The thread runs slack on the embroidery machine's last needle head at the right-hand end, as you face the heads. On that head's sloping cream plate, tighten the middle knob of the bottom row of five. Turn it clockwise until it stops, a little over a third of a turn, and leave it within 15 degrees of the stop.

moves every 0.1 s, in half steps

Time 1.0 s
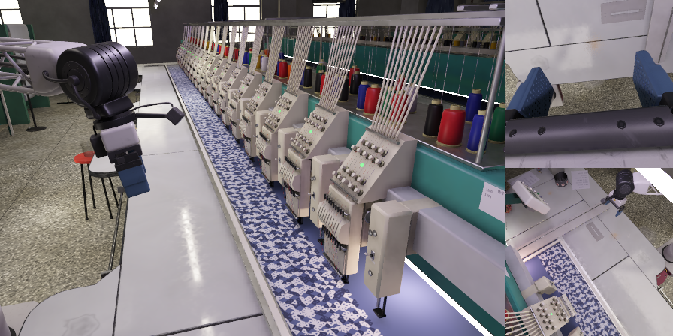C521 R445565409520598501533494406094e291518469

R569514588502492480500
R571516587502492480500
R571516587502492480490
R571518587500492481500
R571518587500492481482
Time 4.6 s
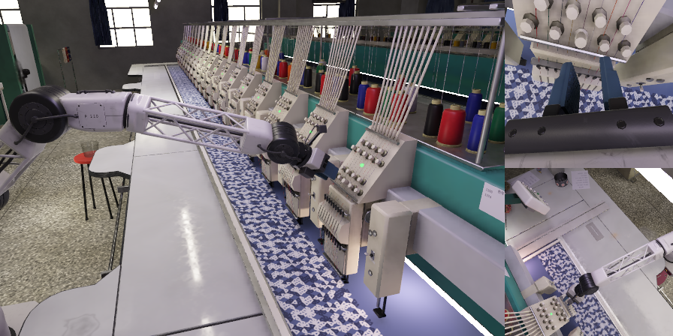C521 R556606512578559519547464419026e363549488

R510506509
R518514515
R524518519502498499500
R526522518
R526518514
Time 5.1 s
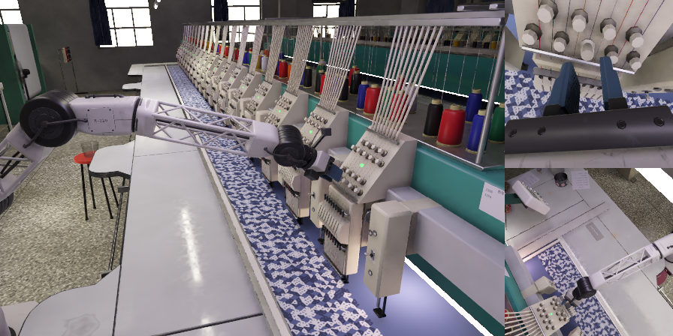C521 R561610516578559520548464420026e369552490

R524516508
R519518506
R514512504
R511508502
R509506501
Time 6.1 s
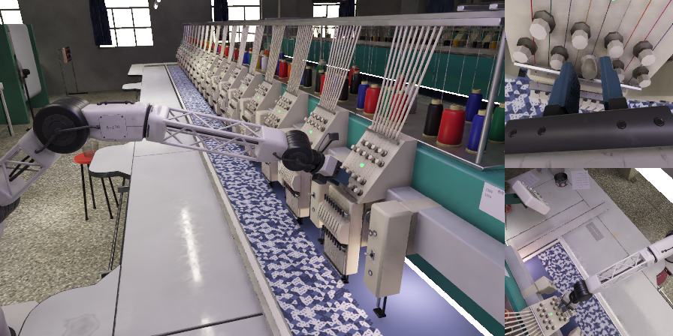C521 R566614518578559520548464420026e374557491

R500500500
hold
hold
hold
R500500500503502501500
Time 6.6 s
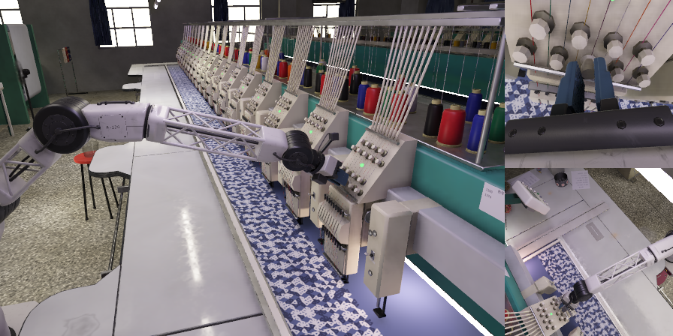C521 R567614518578559520547464420015e374557491

R500500500514512504500
R500500500532524508500
R500500500553540513500
R500500500568552518500
R500500500575556520500
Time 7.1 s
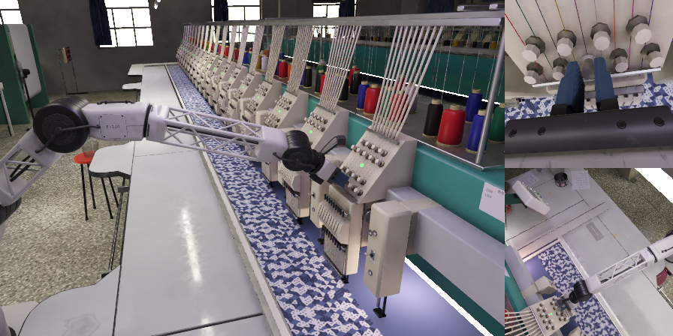C521 R567614518578559520520507402016e374557491

R500500500575556520500
R500500500575556520500
R500500500575556520500
R500500500575556520500
R500500500575558520500
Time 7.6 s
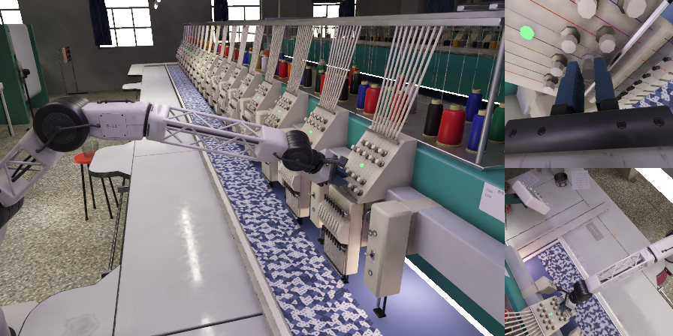C521 R567614518578559520467567433016e374556491

R500500500575558520500
R500500500574556518500
R500500500565550517500
R500500500556542514500
R500500500545534512500
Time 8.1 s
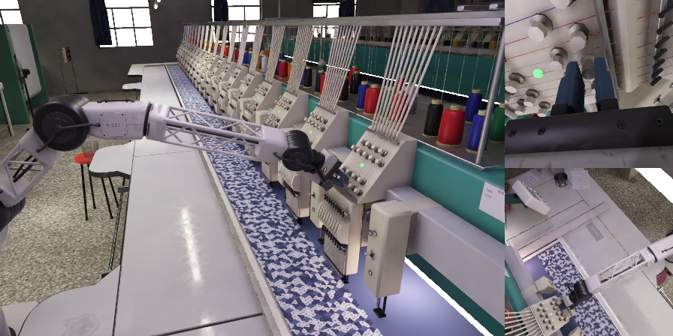C521 R566614518578559520440580501016e375555491

R500500500535526509500
R500500500525520506500
R500500500521516505500
R500500500518514504500
R500500500517512505500
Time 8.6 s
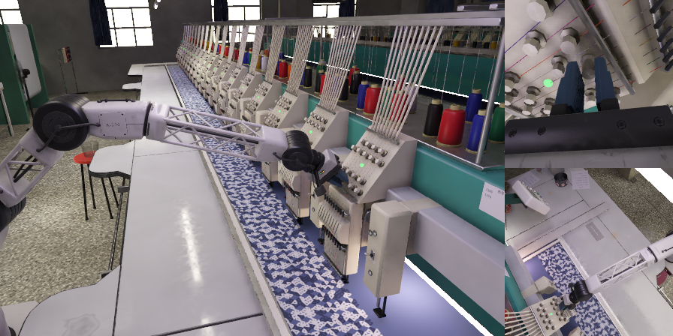C521 R566614518579559520438574526016e375555491

R500500500511508502500
hold
hold
R500500500503502501510
R500500500503502501507
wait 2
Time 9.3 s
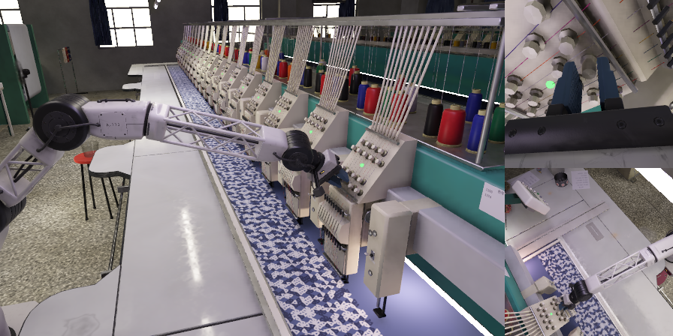C521 R566614518578559520438573530026e375555491

hold
R500500500500500500500
R498500501500500500503
R493496498
R488490496500500500522
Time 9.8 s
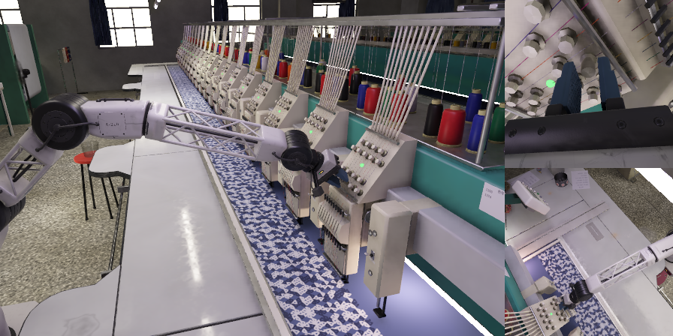C521 R565614517578559520438572530027e374555491

R476480494
R463472492500500500536
R449460488
R442456485500500500535
R441454483
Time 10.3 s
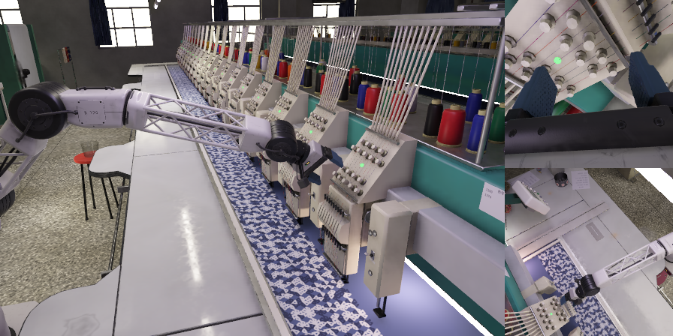C521 R553604514579558520438573530091e363546489

R446460485
R456468490
R470478494
R484488497
hold
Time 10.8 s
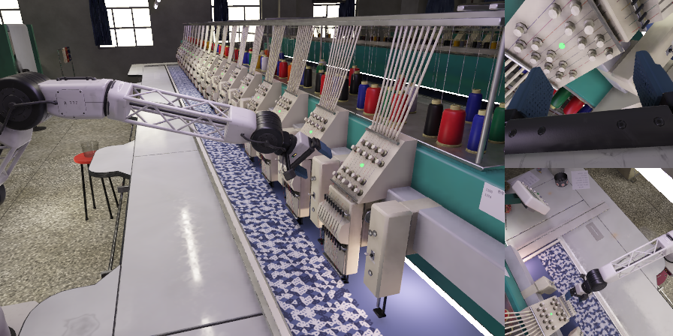C521 R545598512579558520438573530094e353540488

R500500500
hold
hold
hold
hold
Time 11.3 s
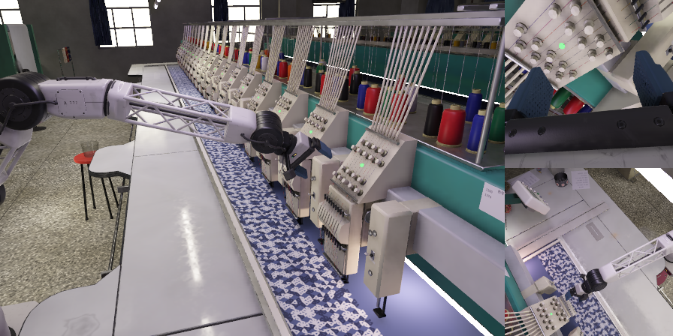C521 R545598512579559520438572530094e353540488

hold
hold
hold
hold
hold
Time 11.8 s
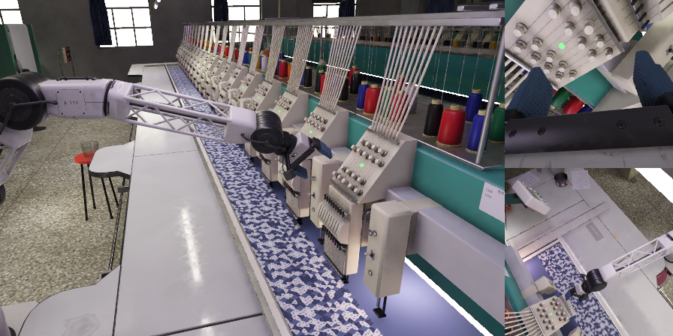C521 R545598512579559520438572530094e353540488

hold
hold
hold
hold
hold
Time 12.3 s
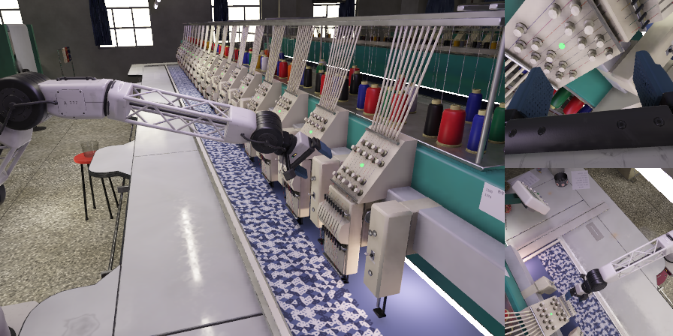C521 R545598512579559520438572530094e353540488

done
